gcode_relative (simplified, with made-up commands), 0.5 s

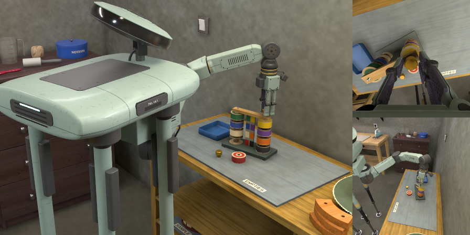R 750 -123 209, 0 0 -100, -49 -87 0, 34. Base. Camera -832 -916 866, 73 58 -37, 62 -79 0

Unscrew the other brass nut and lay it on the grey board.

G91 G1 X-0.3 Y0.1 Z0.1 A0.0 B0.0 C-27.6 S33.7
